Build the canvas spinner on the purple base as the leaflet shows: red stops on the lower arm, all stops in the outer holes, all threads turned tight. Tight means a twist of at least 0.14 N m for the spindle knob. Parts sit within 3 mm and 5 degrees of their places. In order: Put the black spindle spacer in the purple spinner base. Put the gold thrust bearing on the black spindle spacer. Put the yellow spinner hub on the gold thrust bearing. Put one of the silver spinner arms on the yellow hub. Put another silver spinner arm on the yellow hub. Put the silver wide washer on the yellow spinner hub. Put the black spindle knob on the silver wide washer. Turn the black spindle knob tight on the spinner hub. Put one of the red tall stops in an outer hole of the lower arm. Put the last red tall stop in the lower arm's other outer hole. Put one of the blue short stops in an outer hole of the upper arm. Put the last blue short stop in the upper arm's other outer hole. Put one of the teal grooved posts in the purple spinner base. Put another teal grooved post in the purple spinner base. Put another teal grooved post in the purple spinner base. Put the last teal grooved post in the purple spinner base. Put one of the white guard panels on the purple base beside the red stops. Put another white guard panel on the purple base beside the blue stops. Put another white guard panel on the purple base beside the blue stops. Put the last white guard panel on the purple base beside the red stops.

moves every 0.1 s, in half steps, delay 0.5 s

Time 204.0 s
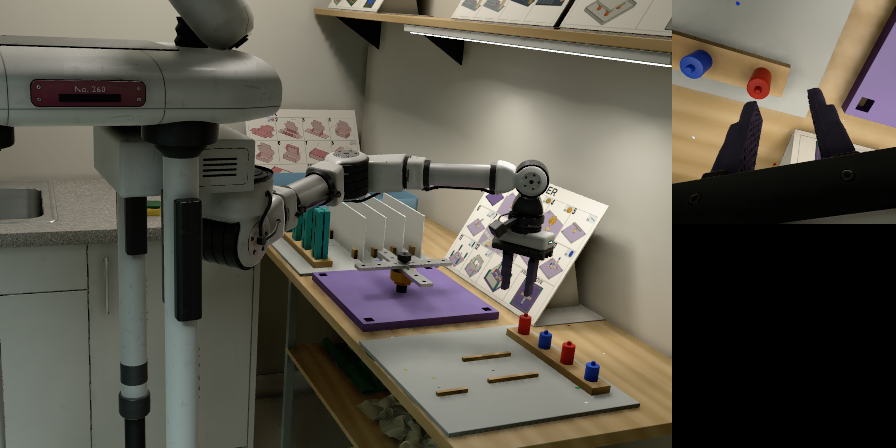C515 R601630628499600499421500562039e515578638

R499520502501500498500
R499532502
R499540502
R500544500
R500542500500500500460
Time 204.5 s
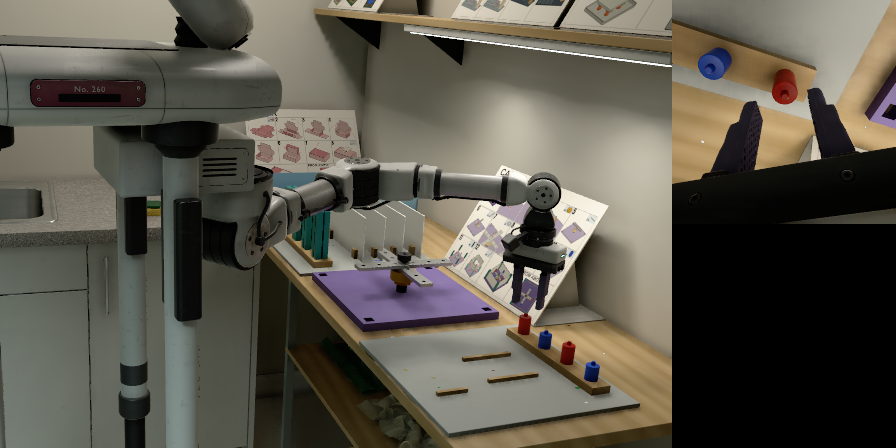C515 R606635623499600499419500559039e518581636

R500528500
R500514500
hold
R498502499
hold
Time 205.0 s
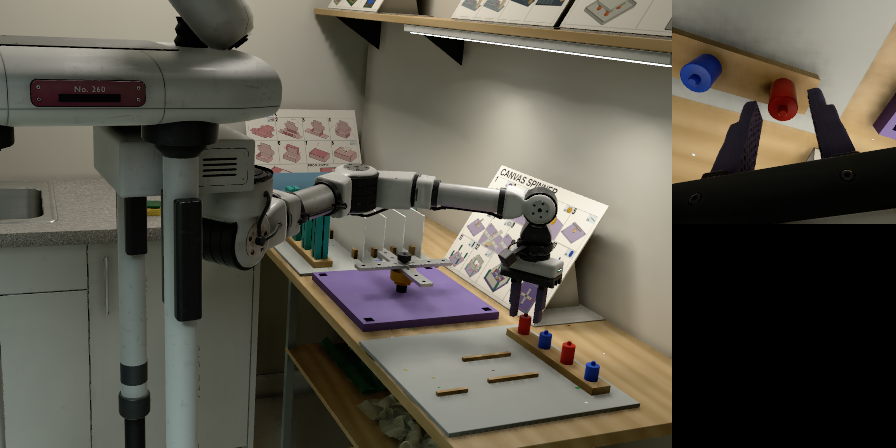C515 R606642624500600499419500559039e517585636

hold
hold
hold
hold
R500484500
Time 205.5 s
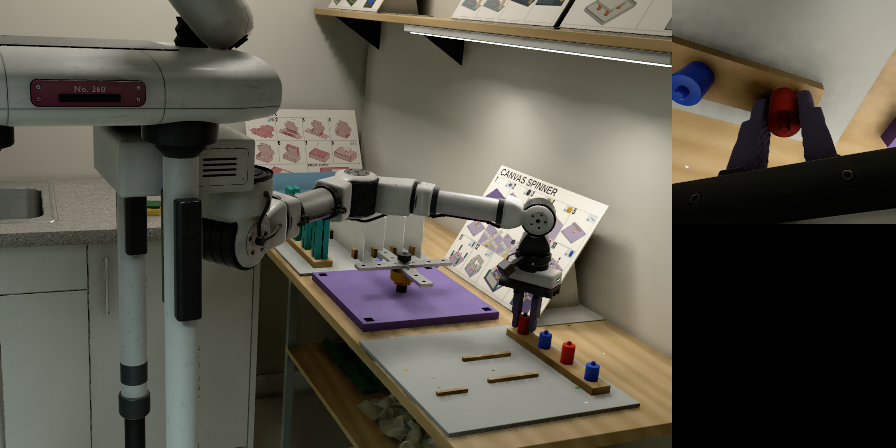C515 R606648624500600499419500559023e517587637

R499464502500498500500
R487440516500494500500
R472430532500490500500e473474517
R450444555500488500500e453480529
R437468573500488500500
R429480583499488502500
R427482582499488502500
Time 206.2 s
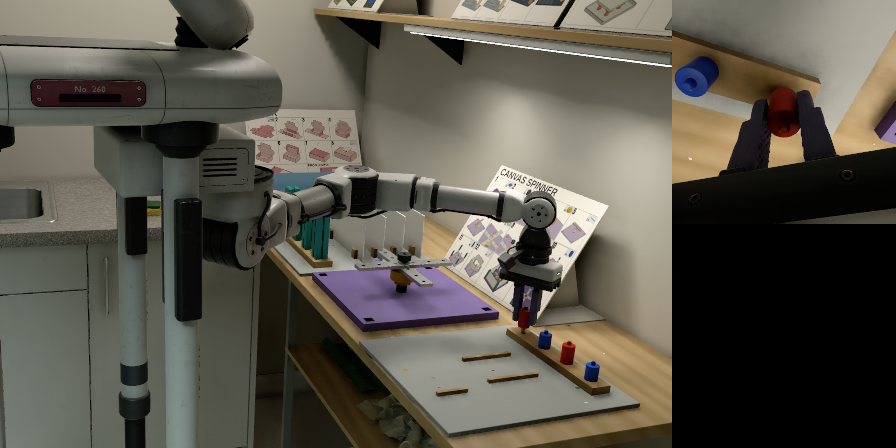C515 R606644624500600499419500559023e517585637

R426482581500488500500
R427482583500488500500
R427484583500488500500
R427484582500488500500
R427482582500488500500
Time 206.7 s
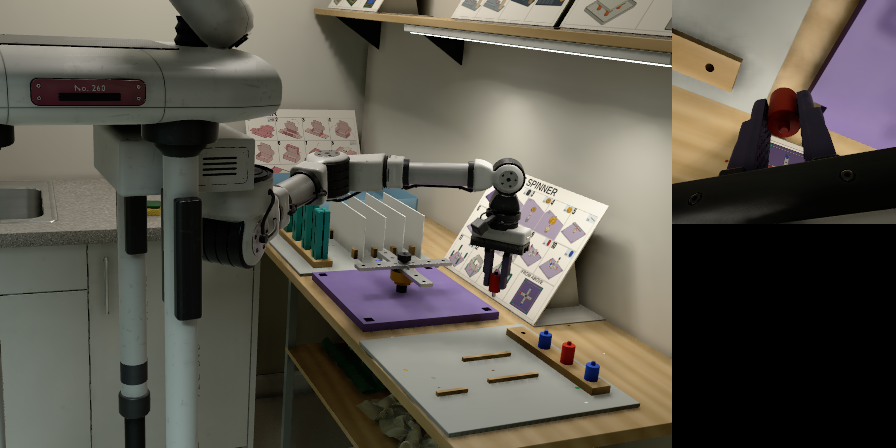C515 R590631641500600499413500549023e503580644

R427482582499490502500
R427484583499490502500
R428484584500488500500
R429482583502488501500
R427482582502488501500
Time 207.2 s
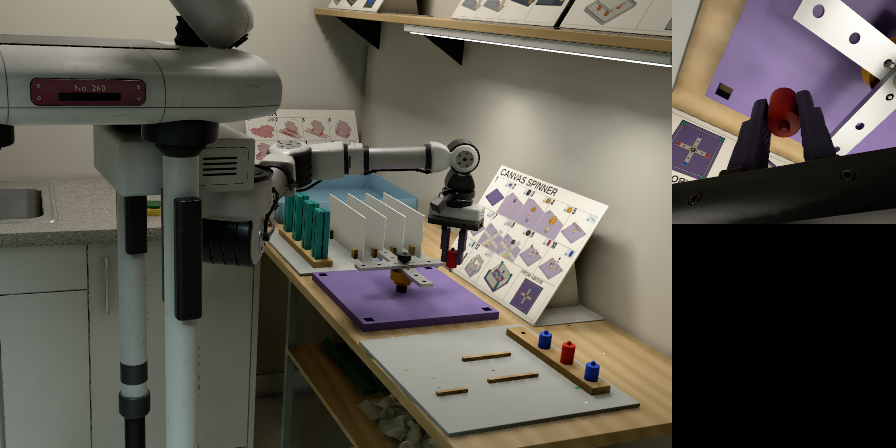C515 R570626663501600499408501539023e483578651

R428488580500488500500
R433496575500488500500
R456518549502490501500
R483534520
R498528504500498500500
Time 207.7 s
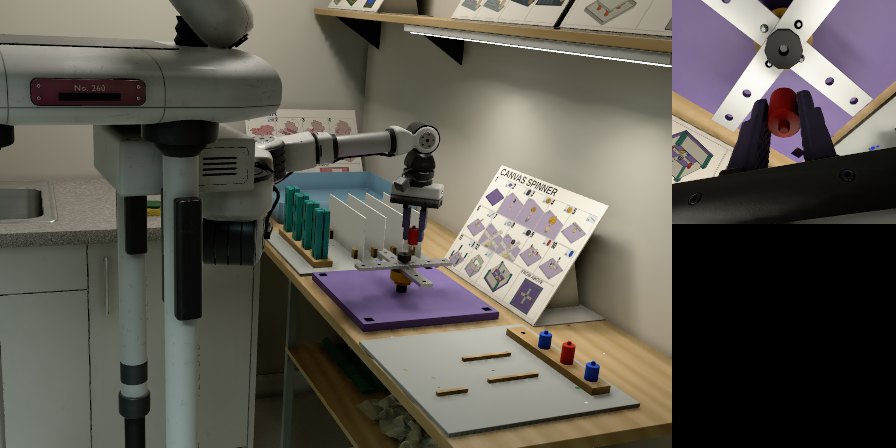C515 R553622683501600499405501530023e469576652

hold
hold
hold
R500500500
R500502500
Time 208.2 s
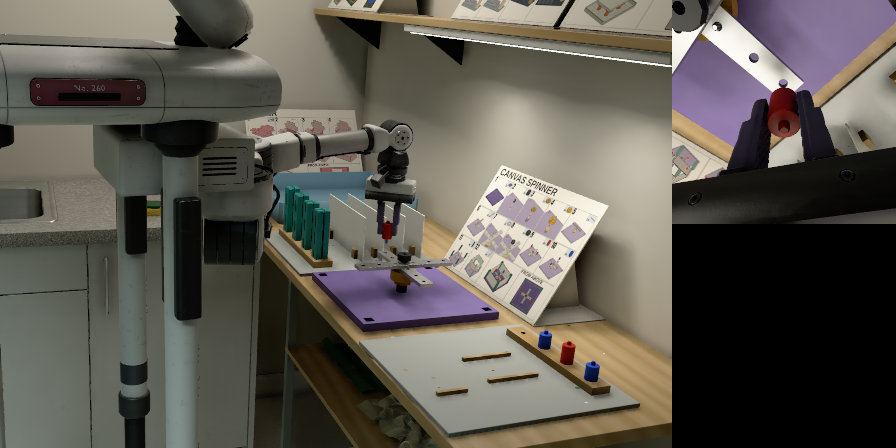C515 R539624699500600499402501521023e463577653

R500514500
R501526498501500503500
R501532498
R500528500
R498520499
R500512500
R500506500
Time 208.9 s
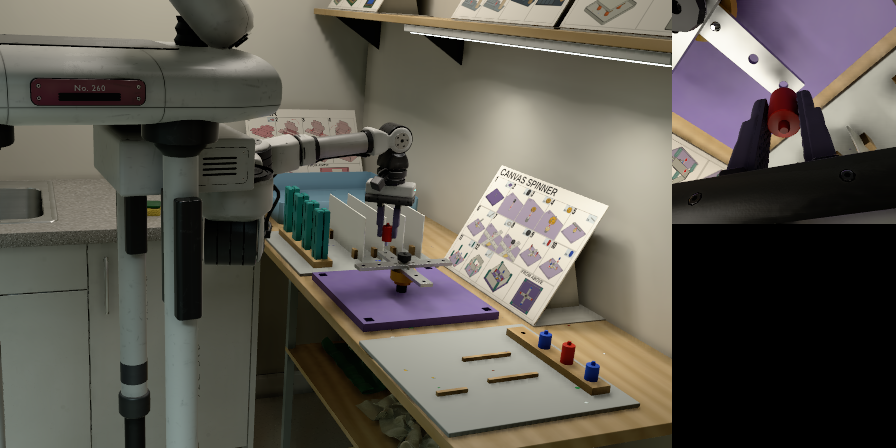C515 R539626699501600499402501521023e463578653

hold
hold
R500500500
R500500500500500500513
hold
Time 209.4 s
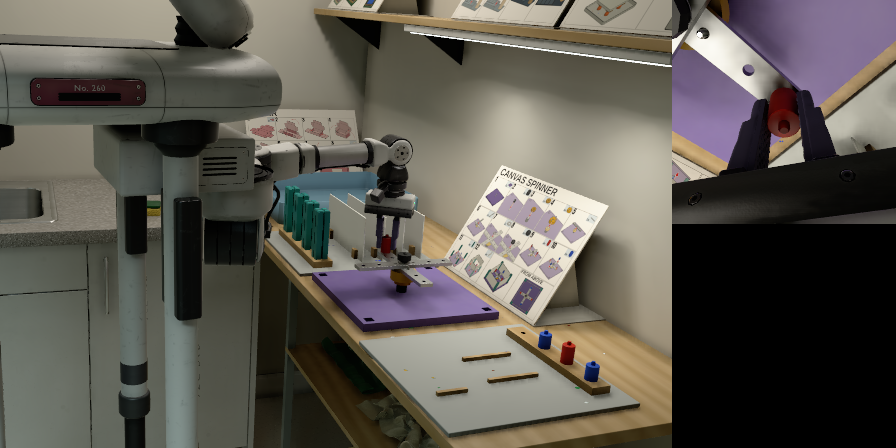C515 R539633699500600499402500521023e462581653

hold
hold
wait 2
R501474498
R505444496
R514420482
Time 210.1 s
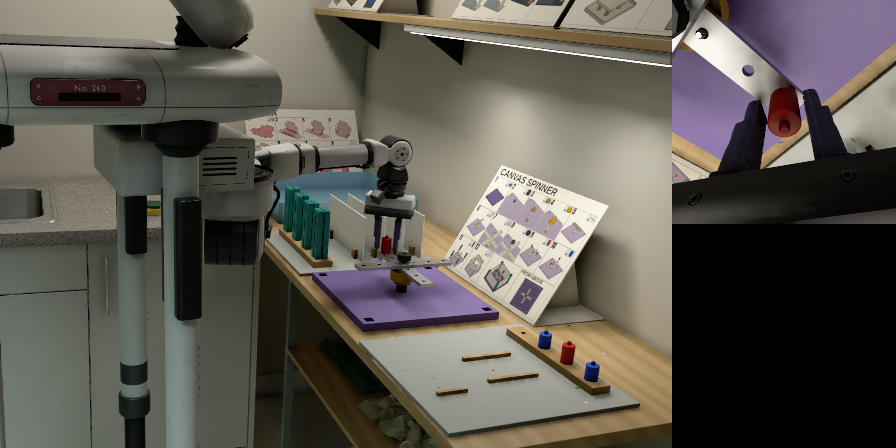C515 R539633699500600499402500521036e462581653

R525416466500500500504
R542434443
R555462425
R563488416
R564506414
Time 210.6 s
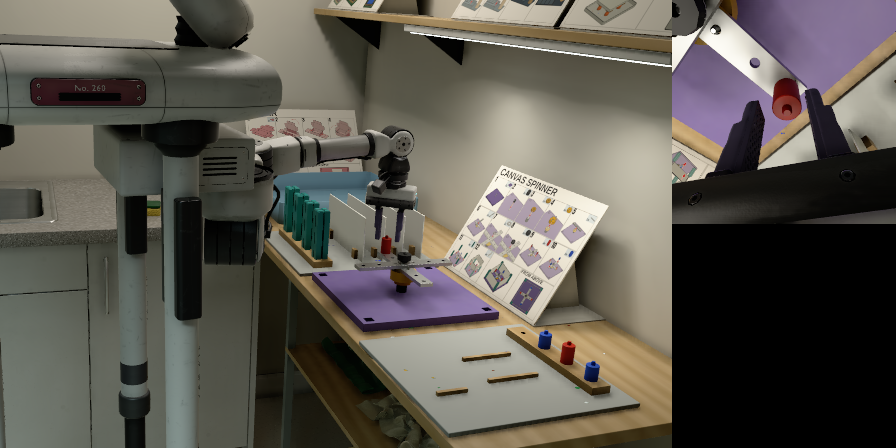C515 R540625698500600499402500521036e463578653

R564516414
R564518414
R564518414
R564516414
R563516416
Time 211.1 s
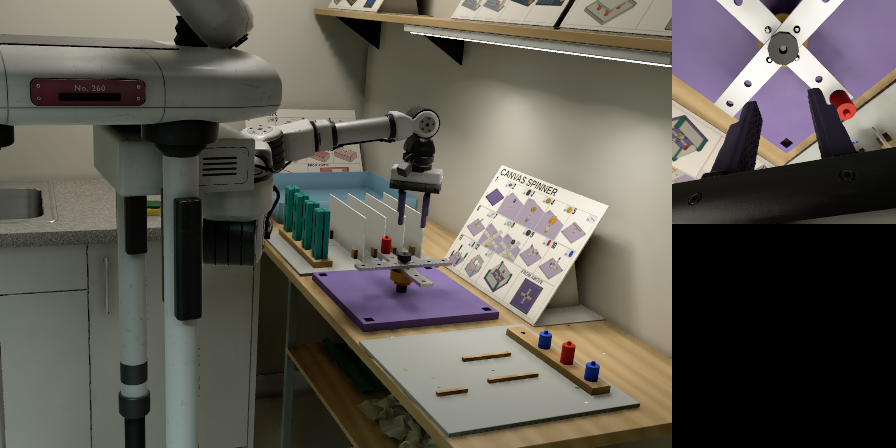C515 R553614680500600500402500521040e469570651

R563518416
R564518414
R564516414
R564516414
R564516414
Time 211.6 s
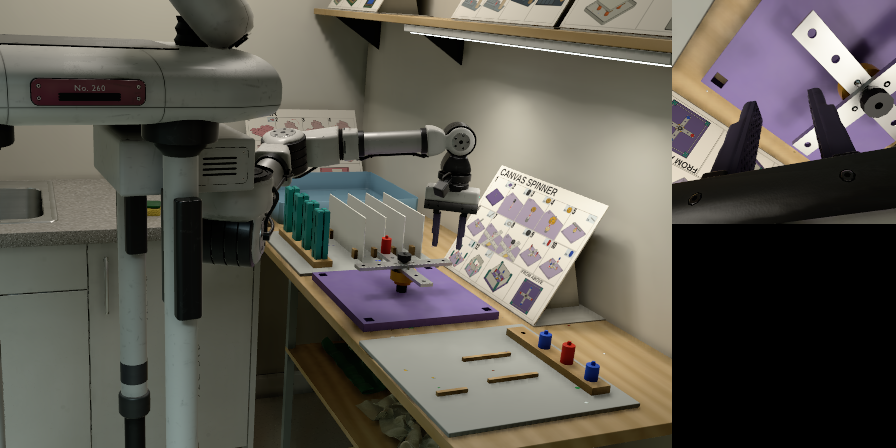C515 R568618659499600500402499521040e481571650

R564518414
R563518416
R563516416
R565516415
R564516414
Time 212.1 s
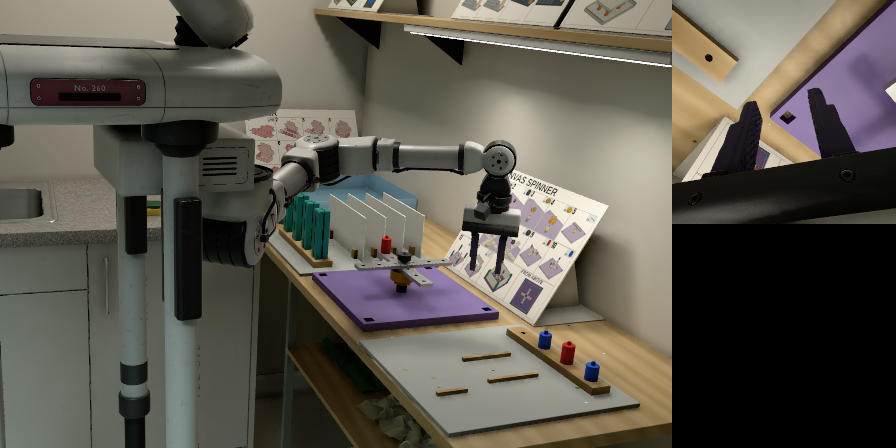C515 R587623633499600500402499521040e498572646

R564516414
R563516416
R559518423
R540526446
R521530473
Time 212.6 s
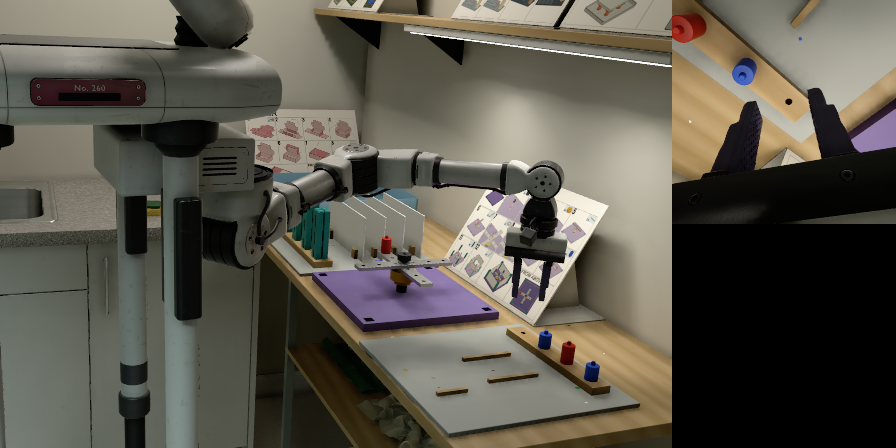C515 R605627610499600499402499521040e517574635

R507518490
R501506498
hold
hold
R501510503
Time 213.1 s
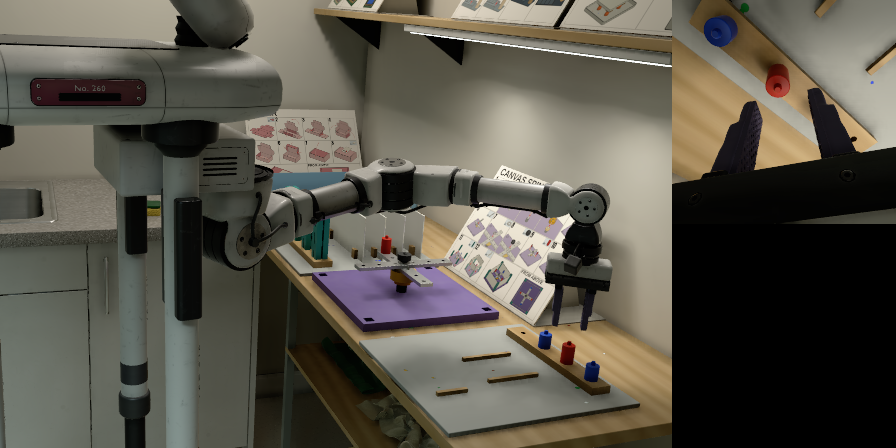C515 R619633591499600500402499521040e534577620

R501520503499500497500
R502532501
R500540500
R500544500
R500542500500500500460
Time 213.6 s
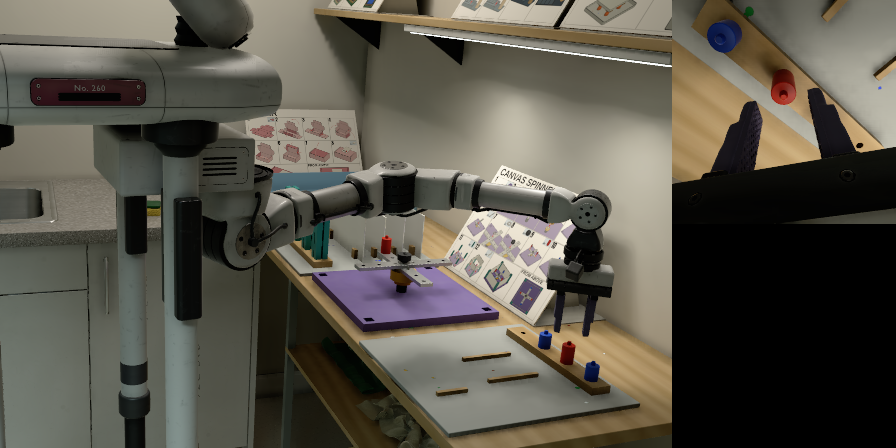C515 R619635591499600499402499521040e535579619

R500528500
R500514500
R500506500
hold
hold
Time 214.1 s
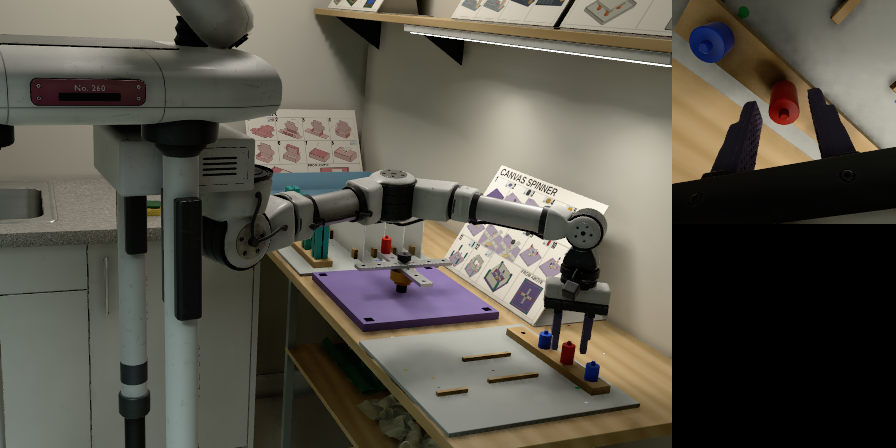C515 R620645591500600499402500521040e535583620

hold
hold
hold
R498484499
R496464503
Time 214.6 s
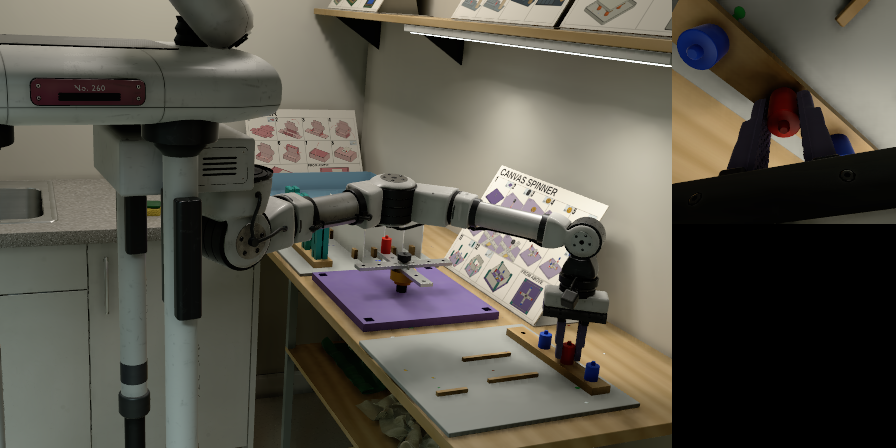C515 R620648591500600499402500521022e535585620

R482450517
R464446538e468480535
R445458557
R432474568
R425480573499500502500
R425480573
R426480572
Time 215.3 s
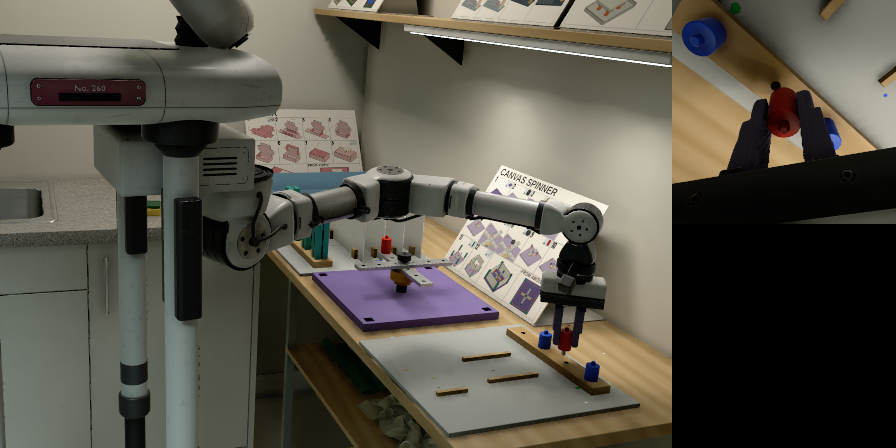C515 R617640594500600499402500521022e533582622

R428482573
R427482574
R425480573
R426480572
R428480573
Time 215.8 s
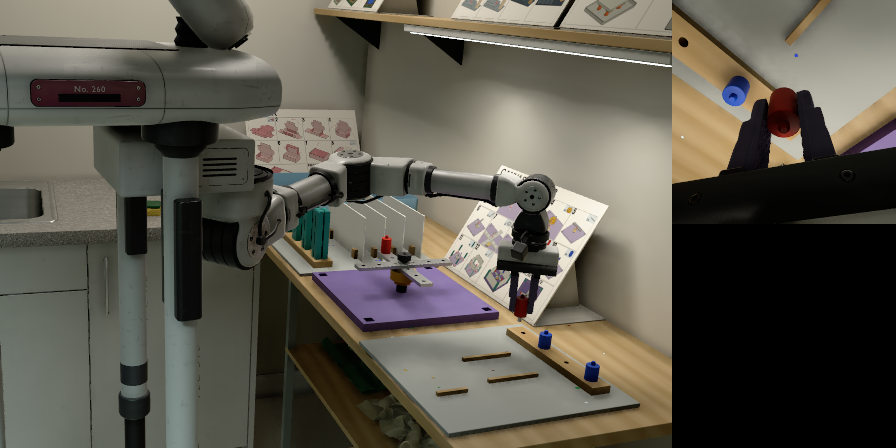C515 R598633612500600499402501521022e514578638

R427482574
R427482574
R428480573
R433484566
R453502545
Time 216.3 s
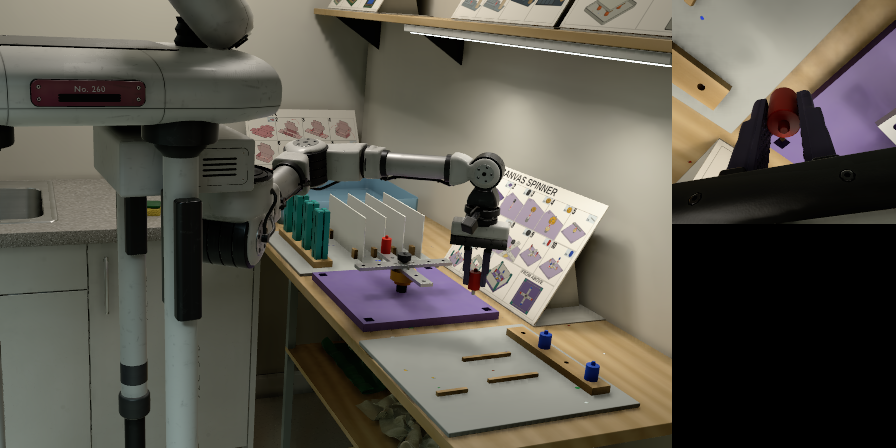C515 R578627632500600499402500521022e492575648

R476518524
R493516510
R498506504
hold
hold
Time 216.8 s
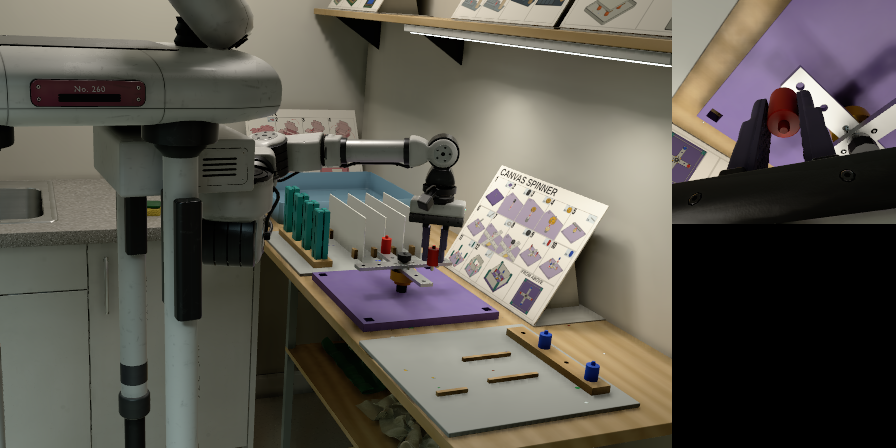C515 R559623650500600499402501521022e471574652

R501514498
R499528497
R498532499
R500528500
R501520498
R501514498
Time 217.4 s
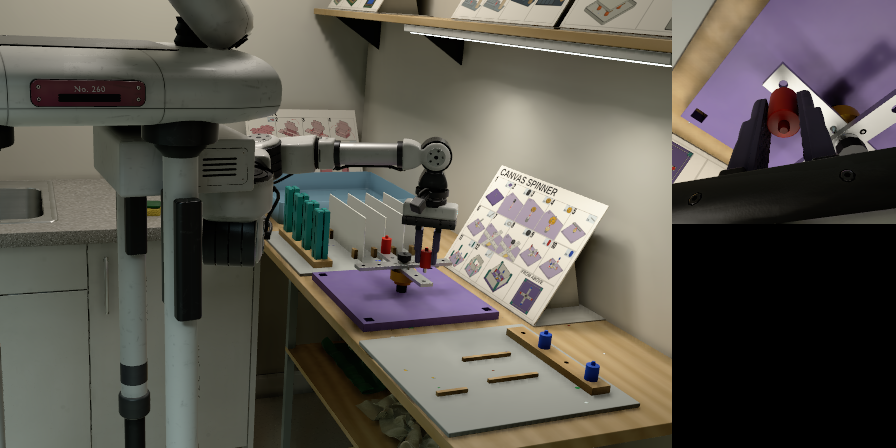C515 R557626652500600499402500521022e468575652

hold
R499502502
hold
R500500500
hold
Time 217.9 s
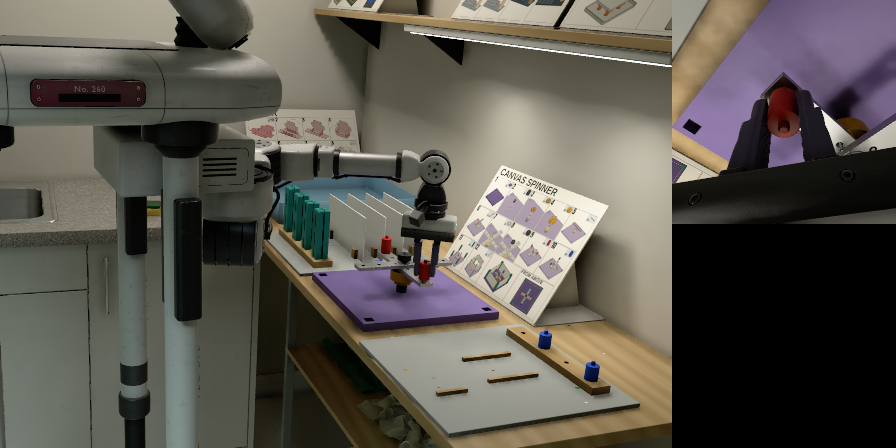C515 R557633652500600499402500521022e468578653

hold
hold
hold
R501500498
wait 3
R500500500500500500513
hold
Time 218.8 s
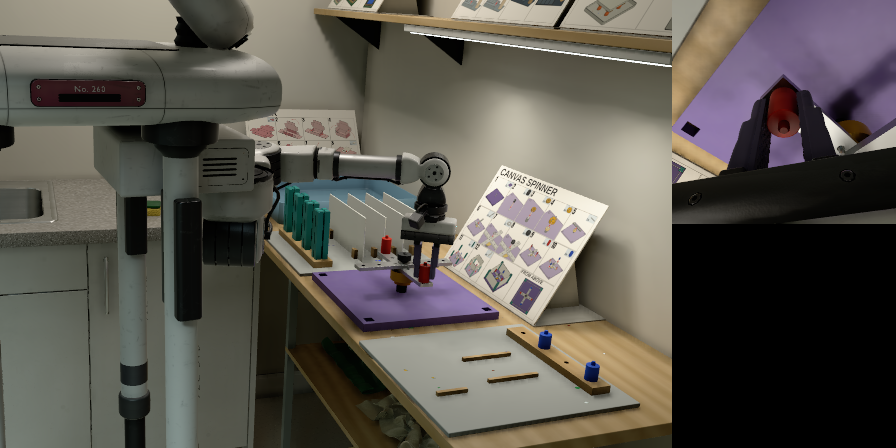C515 R557633652500600499402500521022e468579653

hold
hold
hold
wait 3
R500472500
R503442499
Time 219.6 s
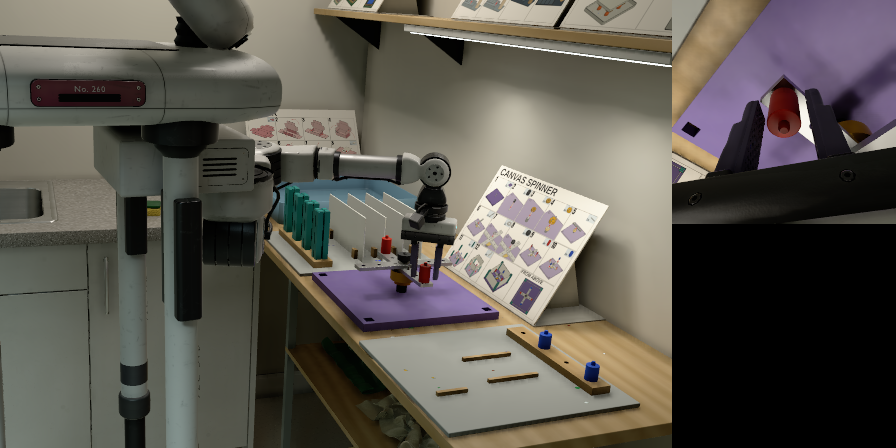C515 R557634652500600499402500521036e468579653

R511416492
R524408481500500500504
R547428462
R568460443
R578498435
R580524434
R579536436
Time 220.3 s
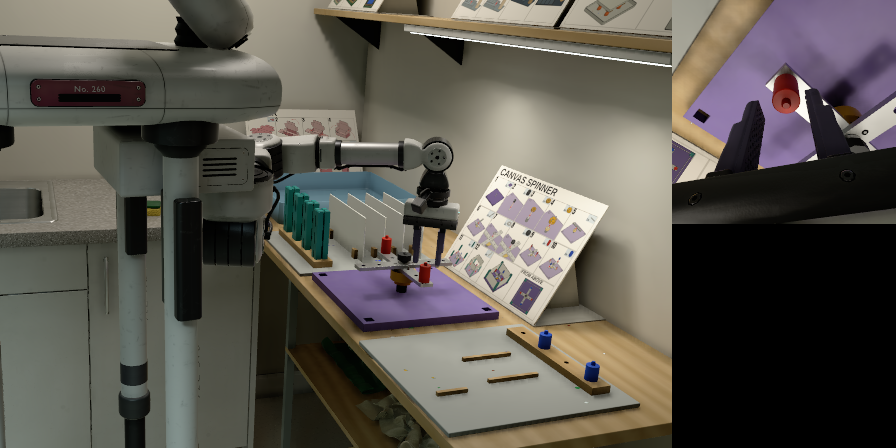C515 R558623651500600499402500521035e469573652

R579538436
R579540436
R579540436
R580540434
R579540436
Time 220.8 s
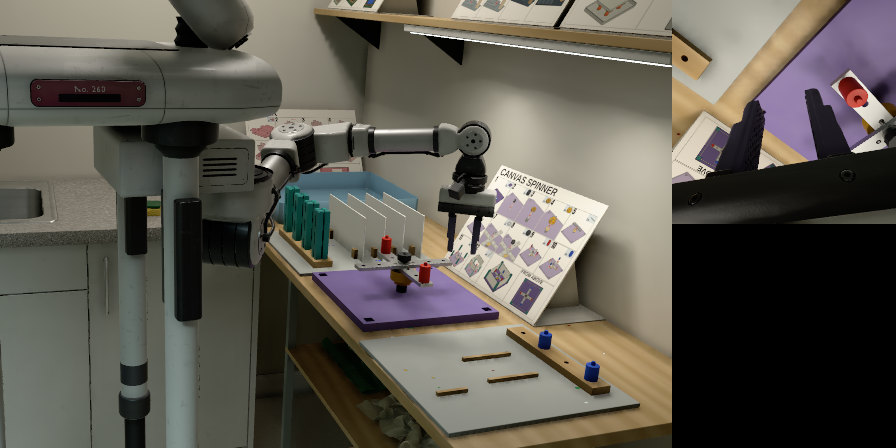C515 R575615637500600499402500521035e488568648

R578538437
R572538441
R551538459
R526536480
R508522493
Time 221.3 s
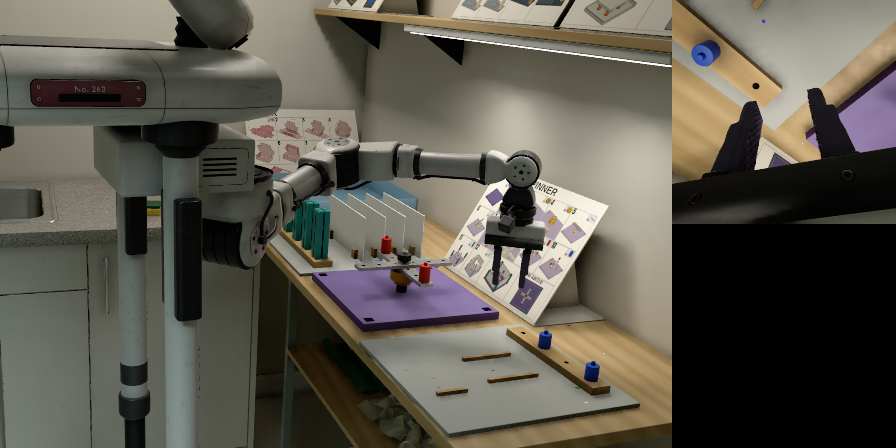C515 R597625620499600499402500521039e510573640

hold
R500500500
hold
hold
R499508502
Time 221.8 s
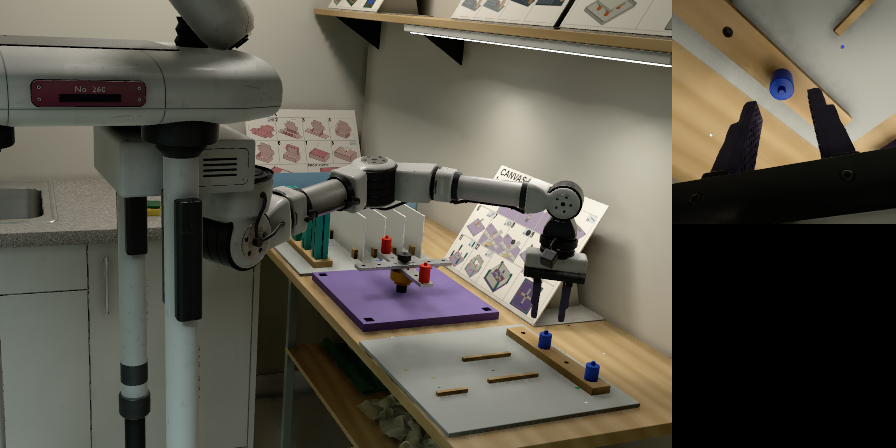C515 R613636607499600499402500521039e526579629

R498522504
R501544503
R502556501500500500460
R500542500
R500520500
R500506500
